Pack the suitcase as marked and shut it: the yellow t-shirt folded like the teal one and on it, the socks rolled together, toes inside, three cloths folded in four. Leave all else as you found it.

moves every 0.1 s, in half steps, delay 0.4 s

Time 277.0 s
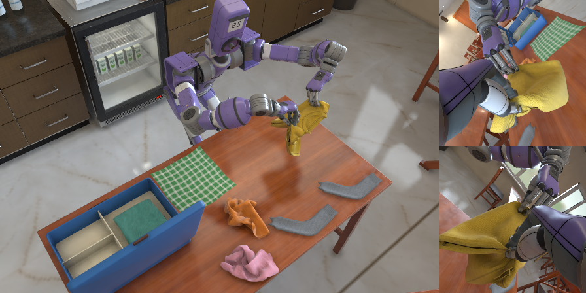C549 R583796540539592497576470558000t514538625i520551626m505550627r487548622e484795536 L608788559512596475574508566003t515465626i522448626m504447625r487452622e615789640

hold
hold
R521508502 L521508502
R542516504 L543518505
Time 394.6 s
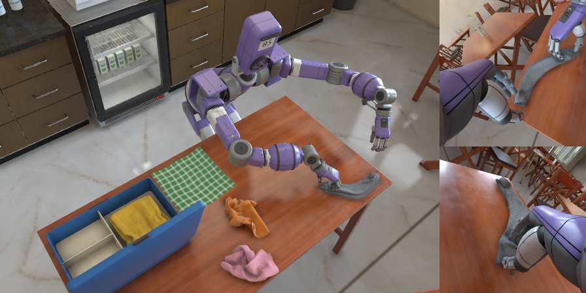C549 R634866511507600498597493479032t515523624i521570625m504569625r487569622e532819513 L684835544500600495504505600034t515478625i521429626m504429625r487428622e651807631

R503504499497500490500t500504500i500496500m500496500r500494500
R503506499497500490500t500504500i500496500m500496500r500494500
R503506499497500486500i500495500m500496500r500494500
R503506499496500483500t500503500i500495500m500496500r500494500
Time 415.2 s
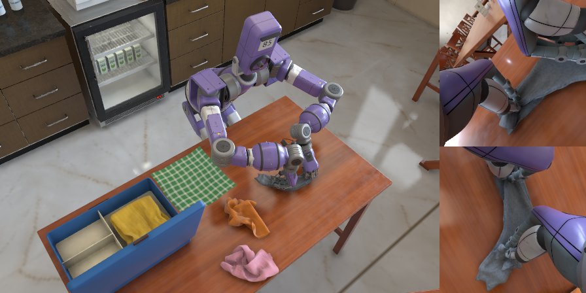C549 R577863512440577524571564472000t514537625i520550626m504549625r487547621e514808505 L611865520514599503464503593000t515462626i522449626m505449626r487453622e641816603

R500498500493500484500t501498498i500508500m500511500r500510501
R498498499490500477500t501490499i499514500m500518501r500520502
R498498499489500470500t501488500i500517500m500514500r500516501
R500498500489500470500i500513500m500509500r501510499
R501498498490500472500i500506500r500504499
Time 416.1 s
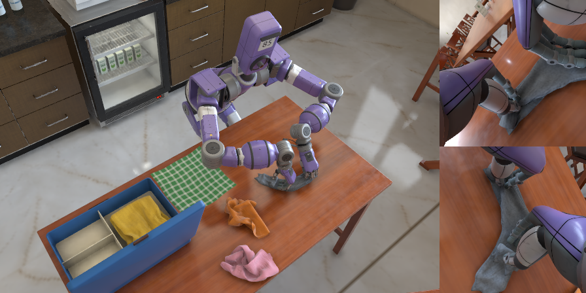C549 R578863512461591515585541467025t515526624i521567626m504566625r488566622e500810503 L611865520514599503464503593000t515462626i522449626m505449626r487453622e641816603

R503490499495500485500
R500486500496500490500
R498484499497500492500
R498478499499500493500
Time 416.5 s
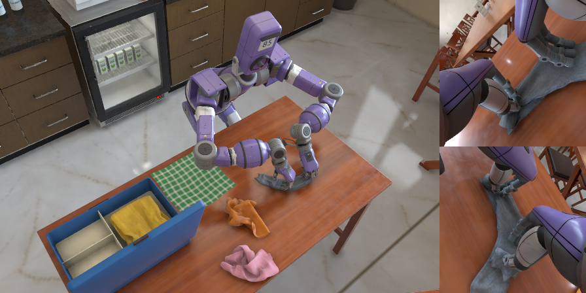C549 R580863511475596509590527465027t515526624i521567625m504567625r487568622e495811503 L611865520514599503464503593000t515462626i522449626m505449626r487453622e641816603

R500478500498500495500
R500484500
R500492500499500497500
hold
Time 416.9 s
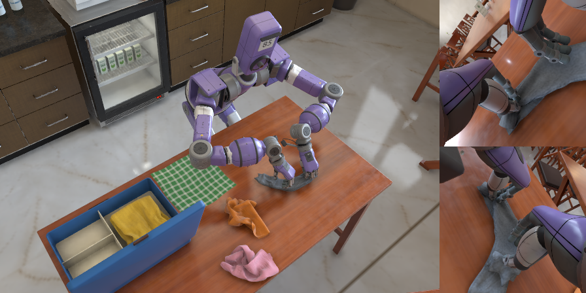C549 R580859511485599506592516464027t515526624i521567625m504567625r487568622e490810504 L611865520514599503464503593000t515462626i522449626m505449626r487453622e641817603

hold
R500500500
R497500501
R488494504501500498500
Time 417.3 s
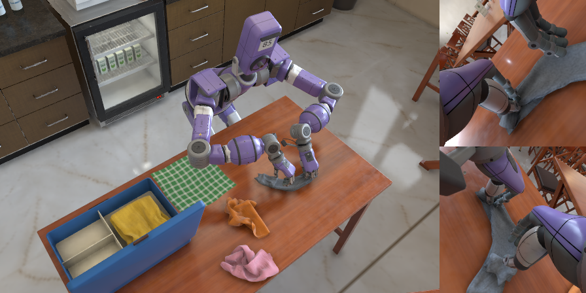C549 R580856511487599505592514464027t515526624i521567625m504567625r487568622e490809504 L611865520514599503464503593000t515462626i522449626m505449626r487453622e641817603

R477488510500500496500
R466488514498500495500
R458490518497500492500
R456494517497500492500
R456498517497500490500
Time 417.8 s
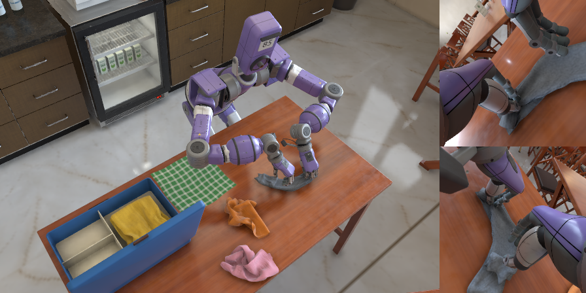C549 R578855511488599505592513464027t515526624i521567625m504567625r487568622e486809504 L611865520514599503464503593000t515462626i522449626m505449626r487453622e641817603

R459506516496500490500
R459514516496500490500
R467516513497500490500
R477514508497500492500
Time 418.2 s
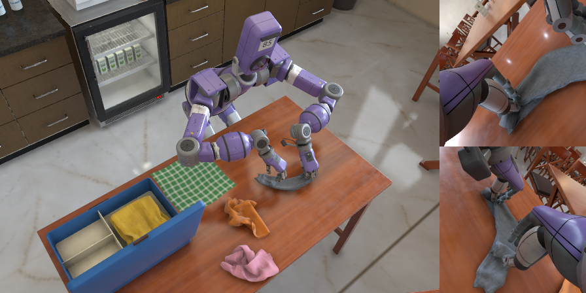C549 R570854515494600502593506463027t515526624i521567625m504567625r487568622e474809507 L611865520514599503464503593000t515462626i522449626m505449626r487453622e641817603

R487510506
R497504503
hold
hold
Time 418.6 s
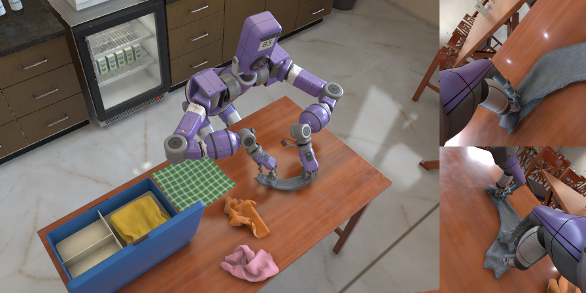C549 R562856518502600499593497463027t515526624i521567625m504567625r487568622e463811511 L611865520514599503464503593000t515462626i522449626m505449626r487453622e641817603

R500506500t500501500i500499500r500498500
R500512500t500505499i500497499m500498499 Lt501490497i499503499m499500499r500495501
R499516502t500502500i500498500m500498500 L500500500t500503499i499491501m499489500r500486501
R499516502t500504500i500498500m500499500 L500498500t500512499i499485500m500484500r500483500
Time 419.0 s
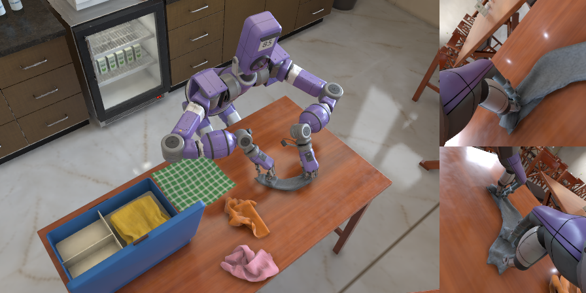C549 R561857518503600498593496463027t515526624i521567625m504567625r487568622e463811511 L611865520514599503464503593000t515462626i522449626m505449626r487453622e641817603

R499516502t500507499i500497500m500498500e496500500 Lt500515499i499483500m500487499r500483499
R500516500t500499500i501500500m501500500e500498500 L500498500i500485499m500490499r500490499
R499514497i500501500m501500500 L500496500499500502500t500505500i500494500r500494500
R500516500m500501500 L500494500i500498499m500497500
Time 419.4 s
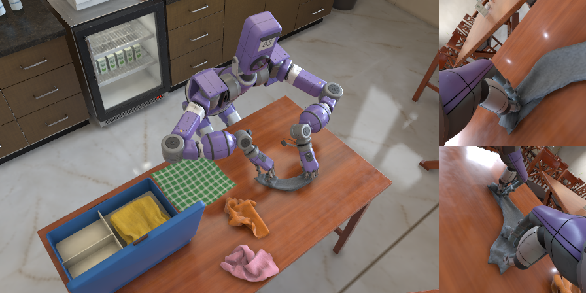C549 R561860519503600498593496463022t515529624i521565625m504566625r487566622e463812511 L611865520514599503464503593003t515462625i521446626m504444626r487445623e641816603

R500516500 L502492501499502504500i500501500
R500514500 L501488503
R500514500 L501486503497500503500
R500514500 L502486501
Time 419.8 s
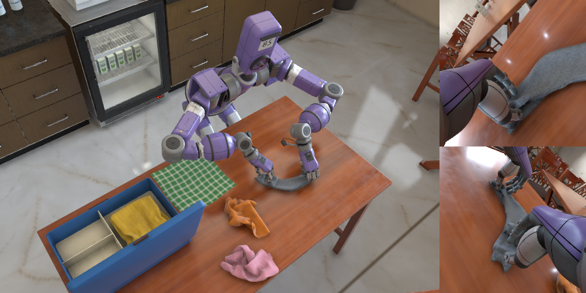C549 R561863519503600499593497463021t515529624i521565625m505565625r487566622e463812512 L611864520513599502464503593030t515476624i521430626m504431625r487431622e641816603

R499510502 L500492500
L500496500500502500500
R500504500
L500500500
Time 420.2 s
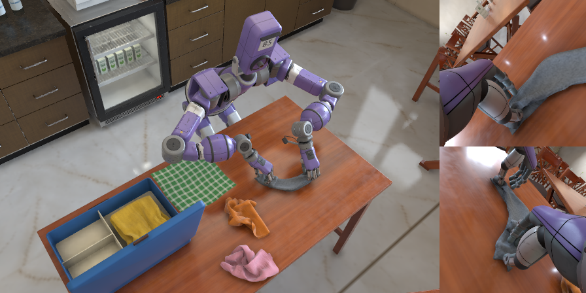C549 R561866519503600499593497463023t515528624i521565625m504566625r487566622e463814512 L611862521511599500465504593030t515476625i521431626m504431625r487431622e642815605

hold
Rt500503500i500497500m500497500r500497500 L500496500499500502500
R500504500501500498500t500504500i500496500m500496500r500495500 L504480506495506502500
R501504498499500497500i500495500m500496500r500495500 L507466514490512503500
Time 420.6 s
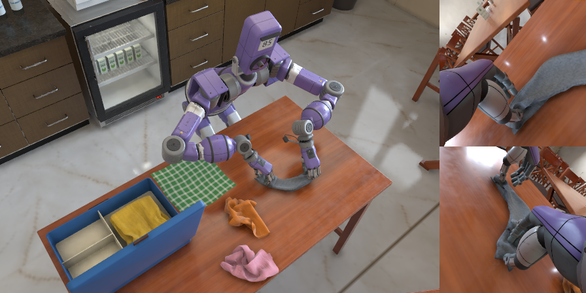C549 R561867519503600498593496463023t515528624i521565625m504566625r487566622e463814512 L611861521511599500465504594030t515476625i521431626m504431625r487431622e643815605

R503504499499500497500t500504500i500495500m500496500r500495500 L512464524485516505500
R503504499499500497500i500495500m500496500r500495500 L517468533484522507500
R503504499499500497500t501503500i500495500m500496500r500495500 L522476541485524505500
R502504501499500497500t501503500i500495500m500495500r500495500 L523482544484524502500e523492591
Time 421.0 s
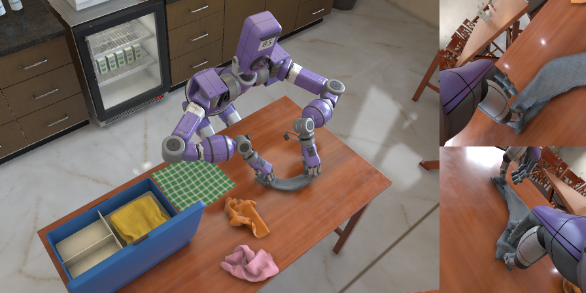C549 R561867518504600498593495463016t515531624i521562625m504562625r487562622e463814512 L612857522510599496470507595030t515476625i521431626m504431625r487431622e645814609

R500504500498500495500t501504500i500495500m500495500r500495500 L525488549484524502500
R501504498498500495500i500494500m500495500r500495500 L528492554486526503500
Rt500503500i500494499m500495500r500494500 L527496556486526503500
Rt500503501i500493499m500495500r500494500 L525498555486526503500
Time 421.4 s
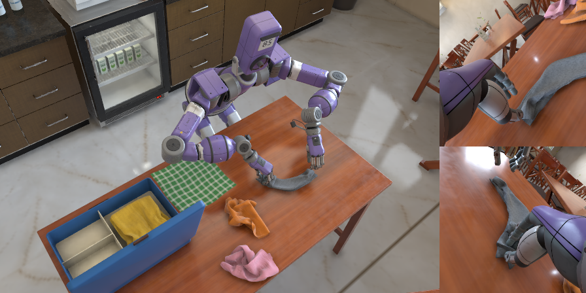C549 R562866518506600497593493463008t515534624i521556626m504558625r487556622e462814512 L616851530505598482486518597030t515476625i521431626m504431625r487431622e650813627

R500504500t500504500m500495500 L521502554486526503500
Rt500505500m500495500 L519506555488526504500
Rt500503499i500498499m500499499 L517510559488526504500
Rt501508497i500495498m500498498 L517512559488524504500
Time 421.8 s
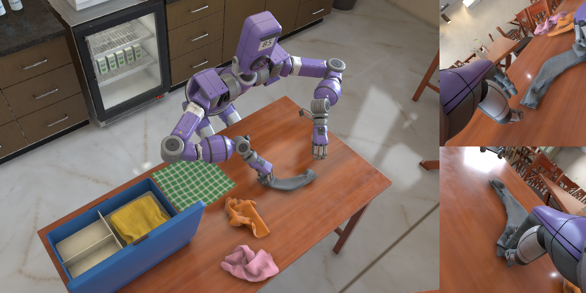C549 R562866518509600497593491464000t515536624i521551626m504552625r487549622e461814512 L621849542499596471505529595030t515476625i521431626m504431625r487431622e651812649

Rt501513496i499492497m501496498 L514510546490520503500
Rt502515495i499491497m501495498 L510508530493514501500
L505506515496508500500
hold
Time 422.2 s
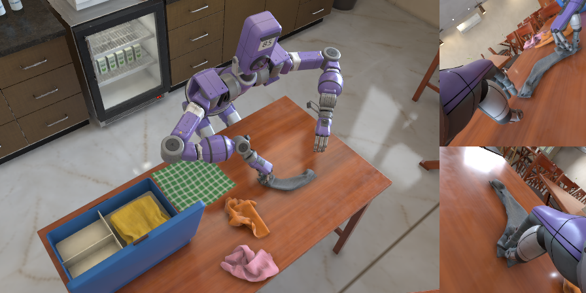C549 R562866518509600497593491464000t515537625i521551626m504550626r487547622e462814512 L624851553491593463520538590030t515476625i521431626m504431625r487431622e648810663

hold
hold
hold
R501498498
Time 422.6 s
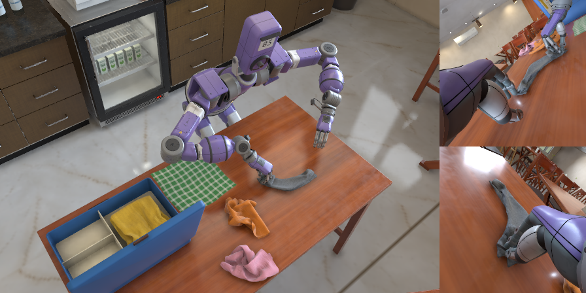C549 R562866518509600497593491464000t515538625i522550626m504550626r487547622e462814512 L626852558487590459528543586030t515476625i521431626m504431625r487431622e645809671

R501490498501500503500
R503482497502500505500
R505476498502500505500
R508476497504500510500
R511478494508500518500
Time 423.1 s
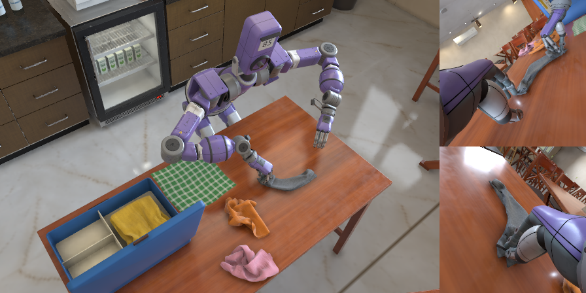C549 R562866518508600497593491464000t515538625i522550625m504550626r487547622e462814512 L626852558487591460528542586030t515476625i521431626m504431625r487431622e645809671

R518480492509500521500 L500500500
R523482492508500523500
R523486490509500525500
R525492491509500525500e566482481
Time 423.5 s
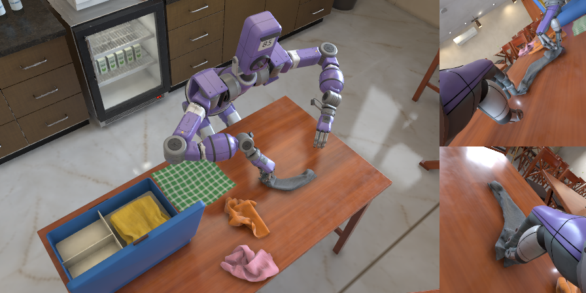C549 R563861518501600500593499463000t515538625i522550625m504550626r487547622e465812511 L626852558487591460528542586030t515476625i521431626m504431625r487431622e645809671

R528496490509500525500
R529498488511500526500
R528500490511500526500
R528500490509500525500
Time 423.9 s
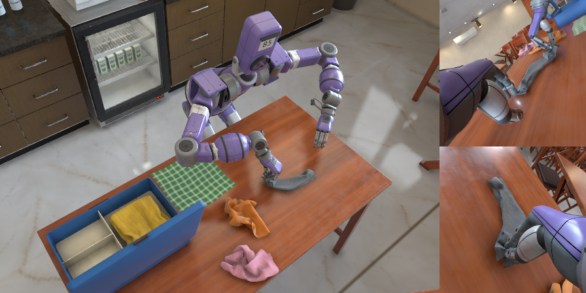C549 R568858516481598508591520464000t515538625i522550625m504550626r487547622e481809505 L626852558487591460528542586030t515476625i521431626m504431625r487431622e645809671

R528504490510500528500
R528508490510500528500
R526510489510500528500
R526512489510500528500
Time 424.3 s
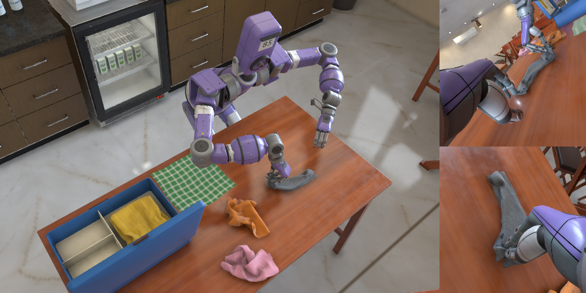C549 R573857514464592514586539466000t515538625i522550625m504550626r487547622e493807503 L626852558487591460528542586030t515476625i521431626m504431625r487431622e645809671

R523514490510500528500
R520518493509500525500
R515516495507500520500
R510512496505500515500
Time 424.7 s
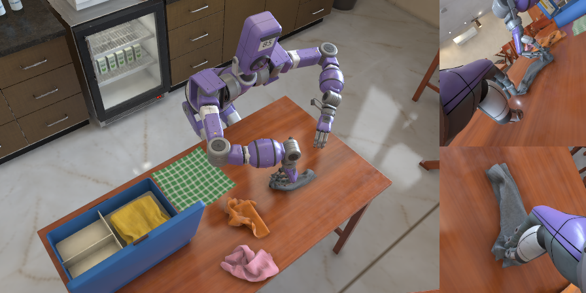C549 R578858512445581522575559471000t515538625i522550625m504550626r487547622e509806504 L626852558487591460528542586030t515476625i521431626m504431625r487431622e645809671

R505508498
hold
hold
hold
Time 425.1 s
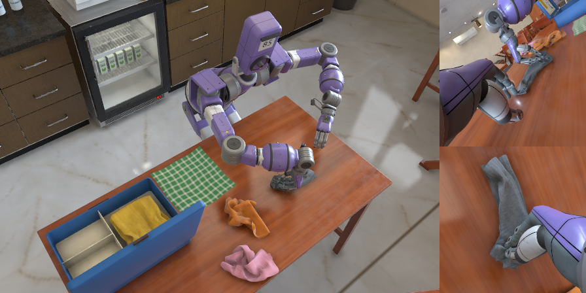C549 R582861510431567527563574475000t515538625i522550625m504550626r487547622e525808508 L626852558487591460528542586030t515476625i521431626m504431625r487431622e645809671

R500500500497500492500t501511496i499495498m500498498r500502500
R500498500493500484500t501499499i500507501m499509500r500511501e468492489
R500498500492500477500t501486500i499518502m499519501r499521502
R503498499490500472500t501481500i500526500m500525501r499526500
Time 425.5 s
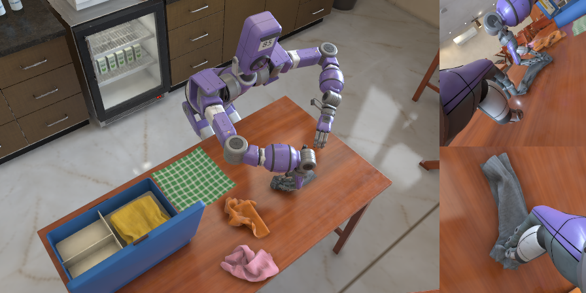C549 R582862510431567527562574475000t515538625i522550625m504550626r487547622e526808509 L626852558487591460528542586030t515476625i521431626m504431625r487431622e645809671

R503498499489500470500t500482500m500517499r501520500
R504498500489500470500t500490500m500509499r501510498
R507496499489500474500t500497500
R507496499492500477500
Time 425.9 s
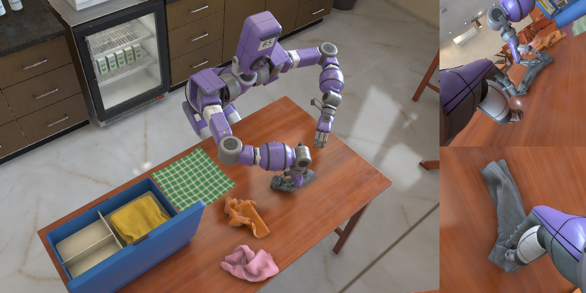C549 R583862510443579523573562471022t515528625i521563627m504566626r486566623e518807506 L626852558487591460528542586030t515476625i521431626m504431625r487431622e645809671

R508496497493500480500
R506496496493500480500
R505496498491500479500
R503494499491500479500
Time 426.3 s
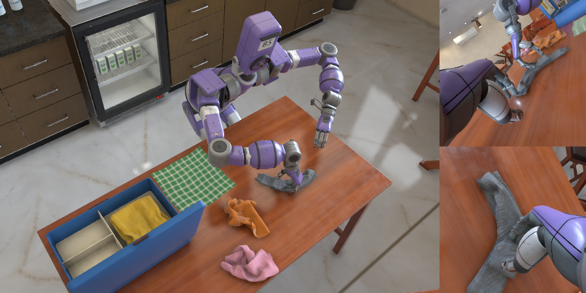C549 R585862510460590516584543467042t515518625i521575625m504575625r487576621e508808504 L626852558487591460528542586030t515476625i521431626m504431625r487431622e645809671

R501486498493500480500
R500478500494500483500e468492498
R500474500492500482500
R497474501491500479500
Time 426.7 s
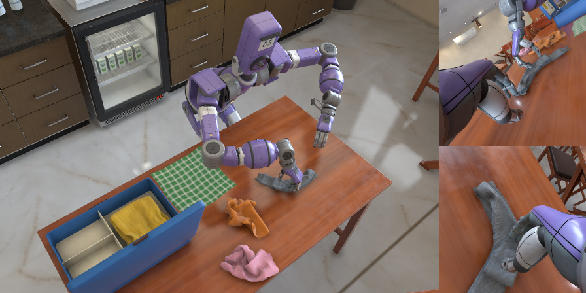C549 R586861509475596510590527465042t515518625i521576625m504575625r487576621e502810504 L626852558487591460528542586030t515476625i521431626m504431625r487431622e645809671

R496482500492500477500
R490492503492500477500
R482498508489498474500
R471498514489498470500
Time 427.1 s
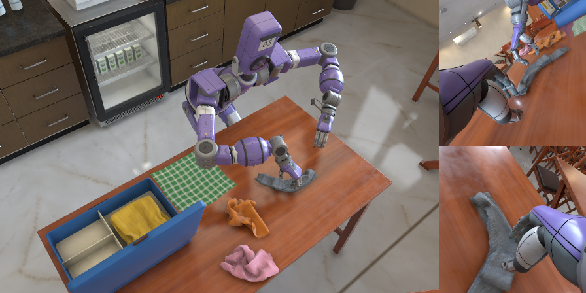C549 R587856509490599504593511464042t515518625i521576625m504575625r487576621e495809503 L626852558487591460528542586030t515476625i521431626m504431625r487431622e645809671

R458498518489496470500
R453500520490496472500
R460502518492498477500
R471502514494498483500
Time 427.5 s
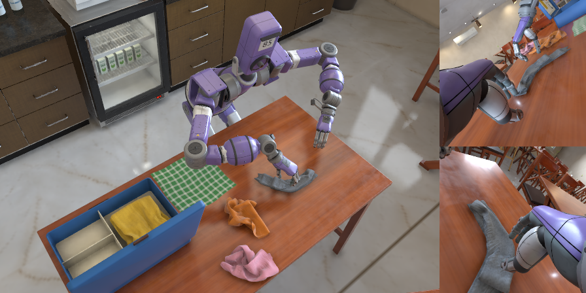C549 R585854510507600497593492464042t515518625i521576625m504575625r487576621e486811504 L626852558487591460528542586030t515476625i521431626m504431625r487431622e645809671

R484502508497498490500
hold
hold
hold
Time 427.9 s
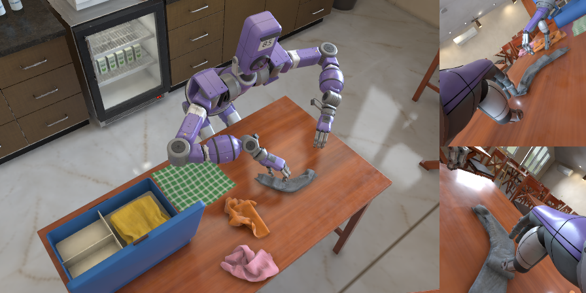C549 R576854514528595490590470468042t515518625i521576625m504575625r487576621e466815510 L626852558487591460528542586030t515476625i521431626m504431625r487431622e645809671

R486502503501502507500t500507500i500494500m500494500r500495500
R468504509506504513500i500489500m500489500r500489500
R461508512508504518500m500493500
R458514513508504523500t500505500m500495500r500495500
R463518511508502523500t500505500m500498500r500498500
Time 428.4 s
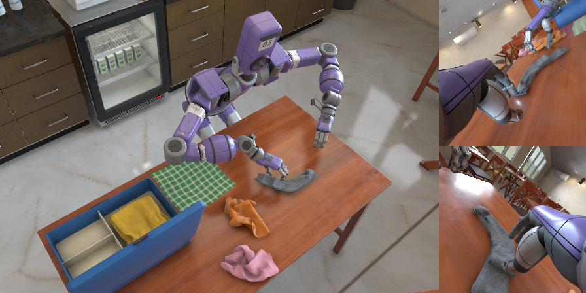C549 R575854514529595490590469468042t515518625i521576625m504575625r487576621e465815511 L626852558487591460528542586030t515476625i521431626m504431625r487431622e645809671

R468522509507502520500t500503499i500498499e494488500
R475528507507502516500t500507498i499495499m500497499
R483530506506500513500t500501500i499500500m500499500
R490532503i500501501
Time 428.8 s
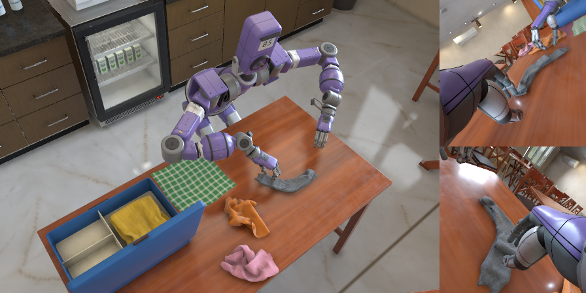C549 R566857517514599494592485464025t515526625i521565625m504566625r487566621e462812512 L626852558487591460528542586030t515476625i521431626m504431625r487431622e645809671

R497528501
R500520500
R500514500
hold
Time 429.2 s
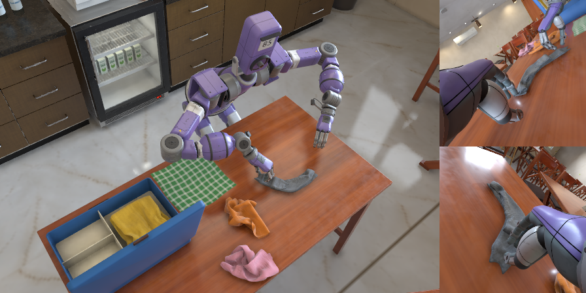C549 R561862518504600498593496463017t515531623i521562625m504563625r487565621e462812512 L626852558487591460528542586030t515476625i521431626m504431625r487431622e645809671

R500504500
hold
Ri500501500
Rt500503500i500497500m500497500r500498500
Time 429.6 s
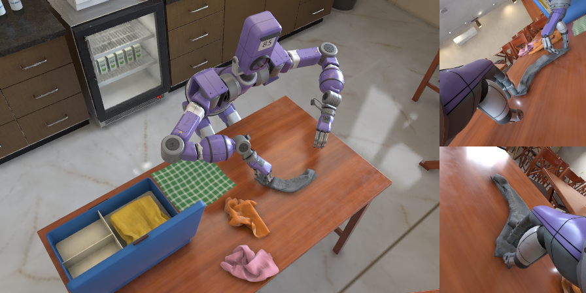C549 R560867518503600499593496463020t515529624i521564626m504564625r487565621e462814512 L626852558487591460528542586030t515476625i521431626m504431625r487431622e645809671

R500504500501500498500t500505500i500494500m500495500r500495500
R503504499499500497500
R503504499499500497500t500505500i500494500m500495500r500495500
R503504499499500497500t500505500i500494500m500495500r500495500
R501504498500500496500t500505500i500494500m500495500r500495500
R500504500498500495500t500505500i500493499m500495500r500495500
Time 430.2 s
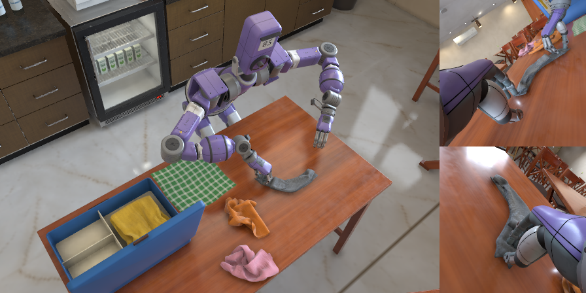C549 R560866518504600498593495463012t515533625i521559626m504560625r487561621e462814512 L626852558487591460528542586030t515476625i521431626m504431625r487431622e645809671

R500504500t500505500i500493499m500495500r500495500
R501504498499500497500t500505500i500494499m500495500r500495500
Rt500507500m500494500r500495500
R500506500t500508500r500495500
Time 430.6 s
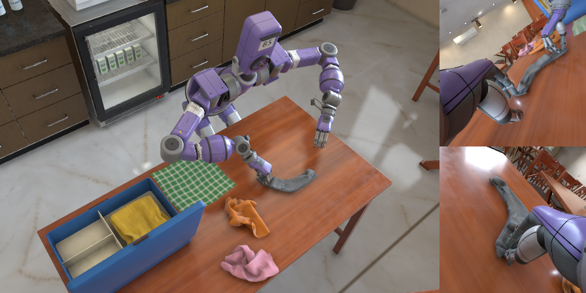C549 R561866518507600497593492464001t515538625i521553626m504554625r487555622e461814513 L626852558487591460528542586030t515476625i521431626m504431625r487431622e645809671

Rt500508499r500496500
Rt501508497i499496498m501497498
Rt502514495i499493497m501495497
Rt502518494i499492497m501494497
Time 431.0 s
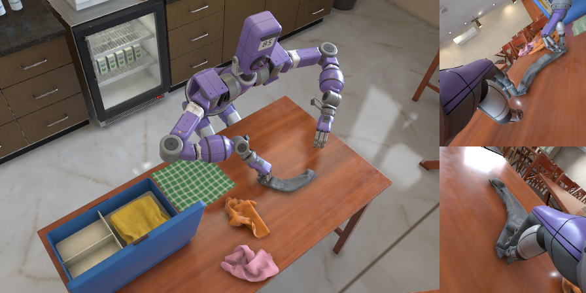C549 R561866518509600497593491464000t514540626i521548625m503550626r487550622e460814513 L626852558487591460528542586030t515476625i521431626m504431625r487431622e645809671

hold
hold
hold
R501498498
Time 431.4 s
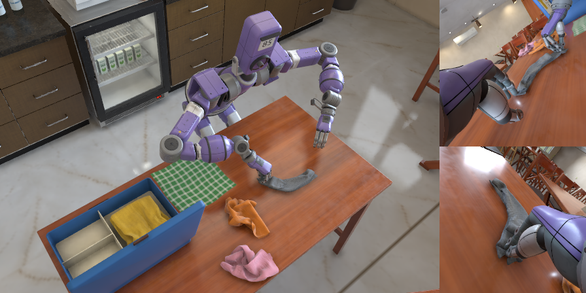C549 R561866518509600497593491464000t514540626i521546624m504548626r487547622e460814513 L626852558487591460528542586030t515476625i521431626m504431625r487431622e645809671

R501490498501500503500
R501484498502500505500
R501478498503500510500
R508478497505500515500
R515480495508500518500
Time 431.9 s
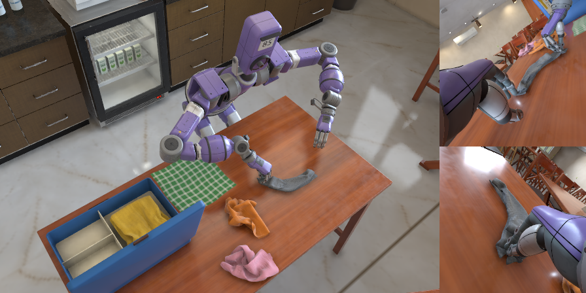C549 R561866518508600497593491464000t513543625i522548625m504547625r487547622e461814513 L626852558487591460528542586030t515476625i521431626m504431625r487431622e645809671

R516486493507500516500
R514490493506500513500
R508494497t501500499i499502500m500503500r500504500
hold
